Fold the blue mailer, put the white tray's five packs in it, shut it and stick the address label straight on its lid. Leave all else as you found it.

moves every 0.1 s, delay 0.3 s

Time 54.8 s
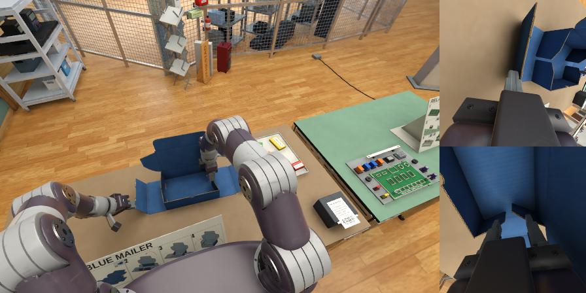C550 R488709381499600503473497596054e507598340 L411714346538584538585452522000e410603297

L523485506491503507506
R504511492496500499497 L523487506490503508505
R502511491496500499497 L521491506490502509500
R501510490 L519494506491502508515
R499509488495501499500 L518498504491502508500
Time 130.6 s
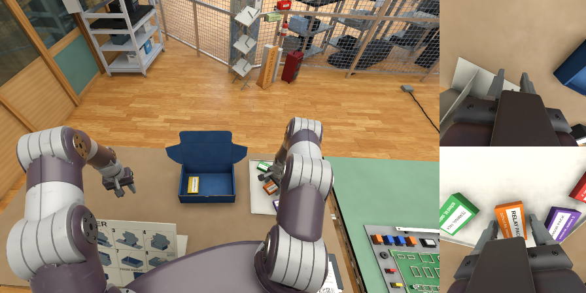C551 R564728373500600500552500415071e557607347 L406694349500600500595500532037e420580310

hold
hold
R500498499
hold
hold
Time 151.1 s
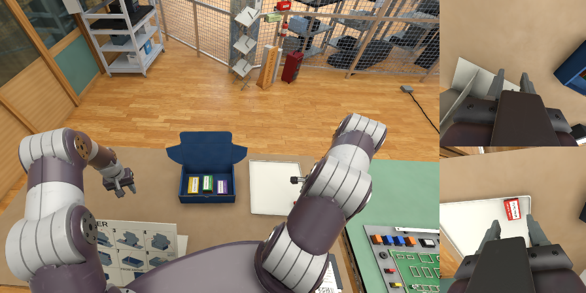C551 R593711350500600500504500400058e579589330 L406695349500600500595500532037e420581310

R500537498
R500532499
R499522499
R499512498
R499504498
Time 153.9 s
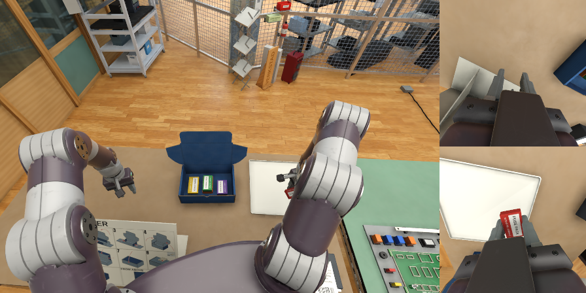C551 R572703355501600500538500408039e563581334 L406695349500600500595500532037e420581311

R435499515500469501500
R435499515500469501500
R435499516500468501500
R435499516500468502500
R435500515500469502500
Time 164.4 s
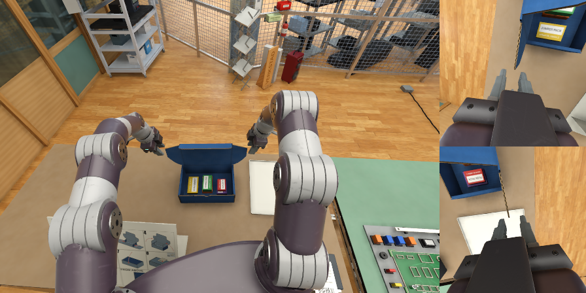C551 R532682396482597514499486599026e540578338 L436683395517596524502524403027e435594320

R494498498500502500500 L505500497500499499500
R499498495498511502500 L500500495498490496500
R499499491496521505500 L500499491496480493497
R498500488495526507500 L501499488495474491500
R498500487495527507500 L502499487495474490505
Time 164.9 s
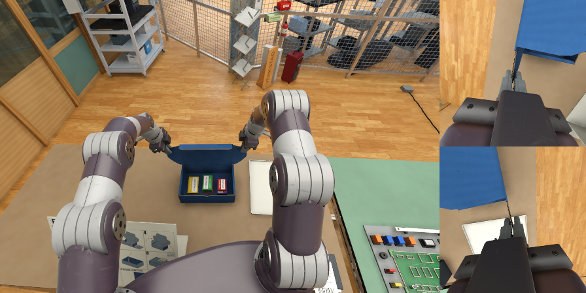C551 R526682394483598514505487599008e536577338 L442684394518596524507523403009e438592320

R497499485494526508500e504494499 L503499486495474489500e497497497
R495499484494526510500e505494499 L505500484494475487500
R493500484494525511500 L506499484494476486497
R492500485494525512500 L508500484494476485500
R491500485493525513500 L509500486493476485500
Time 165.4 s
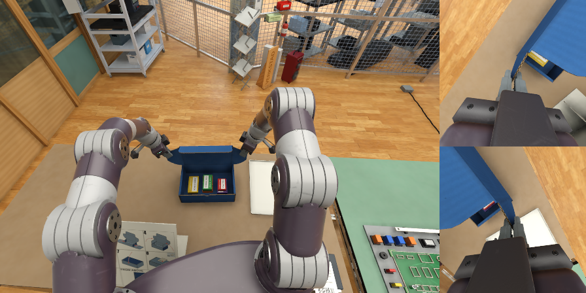C551 R524683387474596514555503584009e538574336 L444684387526594524557505418010e436588318

R491500488493523513500 L509500488492479485503
R494500493496514508500 L505500493495487490500
hold
hold
R500499499500500500500 L500499499500500500500
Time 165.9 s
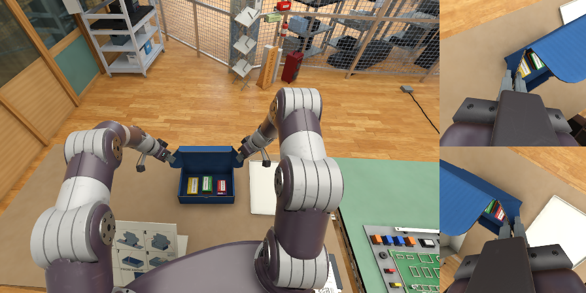C551 R520683383463591517578521559010e540573334 L448684382537589526579484442010e434586316

R499499499500501501500 L501499499500499499500
R490501494493514510500 L512500494493486489500
R480502488485531522500 L525501489485471476500
R476502488483535524500 L529501490483467474500
R479503493485529519500 L524501494485473479500
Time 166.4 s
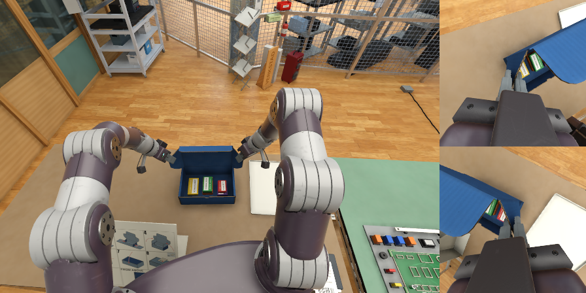C551 R519682382460590517581526553011e540574334 L450684382540588526582478448011e434586316

R487506490490517512500 L515505492491484487500
R493512483496507506500 L507511485497494494500
R497516480 L503515482501499497500
R498518481499500502500 L502517482503500498500
R498520483499499502504 L502518485503501498500
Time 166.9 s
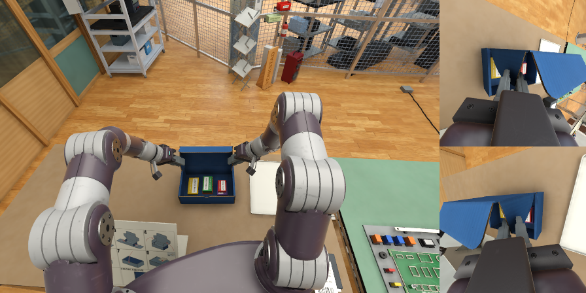C550 R511684378445581521584554511016e541576334 L459685377554579529584447487016e434587316

R499521485500499502500 L502519486503501498500
R499521487 L502519487504501499500
R499521487501500501500 L502518487505501499500
R499521487 L502518488505501499500
R500520487501499501504 L501518489505501498500
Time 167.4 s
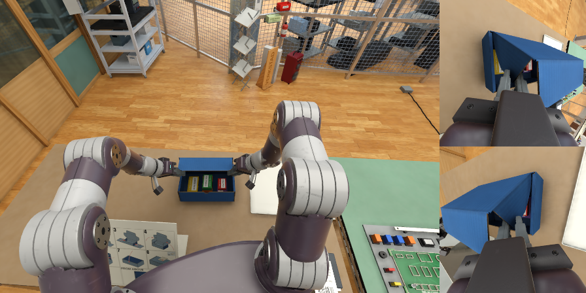C550 R511692369445580523583554512015e542582333 L459694369554576535584448484015e434591314

R500521489501499501500 L500518490505500498500
R500521491 L500518491505500499500
R500515494501500501500 L500513494
hold
R500501498
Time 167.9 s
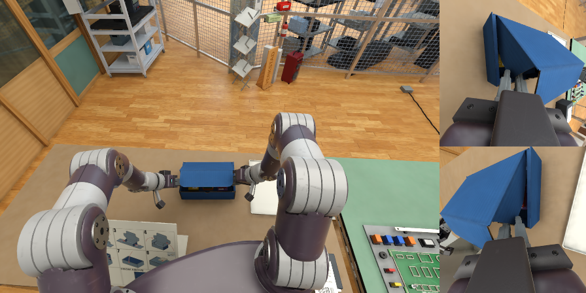C550 R510703364445579525583554513013e542591333 L460704364555573542584449479013e433599312

hold
R500500498500499501511 L500498499500500499512
R501499497 L499497498
R503495497 L497495496
R510484494 L489485489
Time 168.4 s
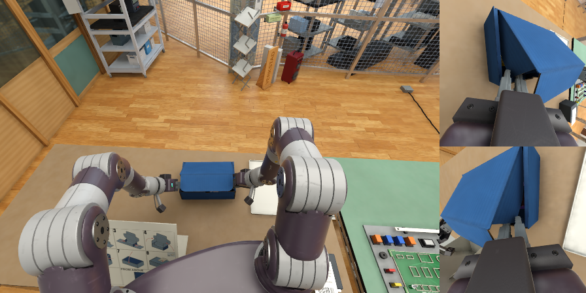C551 R511704363445579526583554513024e542592332 L460706364555572542584450478012e433600311

R519472491500500500491 L480473483500501500500
R523473495497499497500 L476462484501506503500
R522483503494499494484 L478459490502512507507
R516501515491500491500 L482458500502518512500
R509518524490500488500 L486458510502523516506
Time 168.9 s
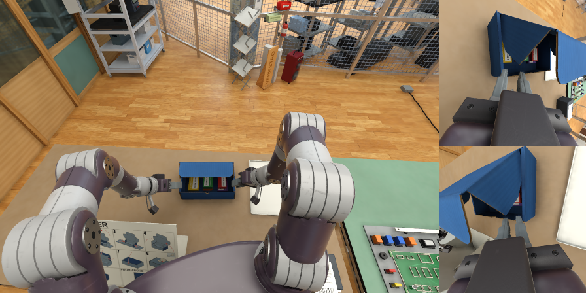C551 R517696361445580524583554513015e547584329 L452696359555573542584451476025e428590307

R498526520492499490500 L490460514502526518500
R488526510 L494464513503527519510
R488517501 L505473510503526519500
L517481508503526519511
L526488508503527518500
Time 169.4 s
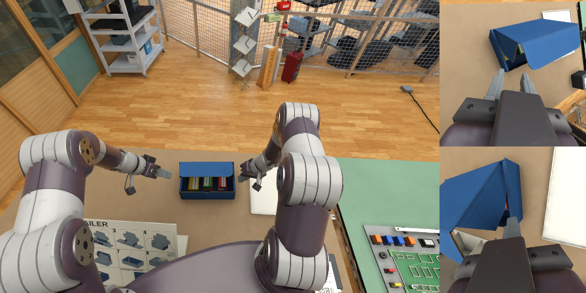C551 R519705368457590511590542507000e543588337 L446674362544586524575478438048e430573303

L530493509503527518511
L531495511504526518500
L531495511504525518509
L532496511504524517500
R499499498 L534499509503522516508
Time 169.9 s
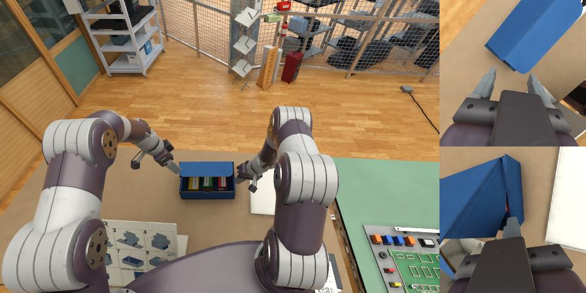C551 R518705369457590512590542507000e542589339 L458669368524596513545501411070e444569307

L535502508503520514500
L534503508503518512500
L523502506502512508500
hold
L500499499
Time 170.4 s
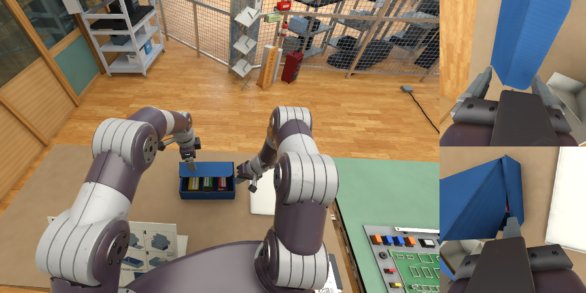C551 R518705369457590512590542507000e541589339 L476669374502599513506513401087e461574309

L498499498
hold
hold
R500507498500501500500 L500505497e500507499
R498514497 L499511495500501500500
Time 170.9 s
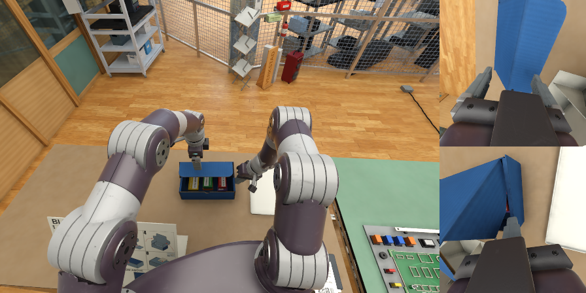C551 R518705369457590512590542507000e542589338 L478670374500599514501514401087e463575310

R498513496 L497514494
R499508498 L497512494
R499508498 L498518490
R499508499 L499520488
L500522487
